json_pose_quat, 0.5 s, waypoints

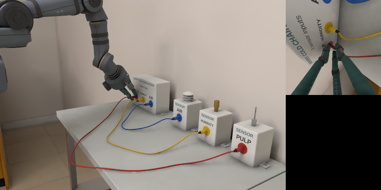R 710 284 57, 64 36 -68, -37 -64 -68, 22. Base. Camera 133 -790 403, 49 83 -27, 86 -51 1
{"arm": {"position": [0.710, 0.284, 0.057], "rotation": [0.298, -0.866, 0.303, -0.263], "gripper": 0.022}, "base": [0.000, 0.000, 0.000]}

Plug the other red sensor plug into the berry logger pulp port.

{"arm": {"position": [0.677, 0.278, 0.095], "rotation": [0.296, -0.868, 0.302, -0.260]}}
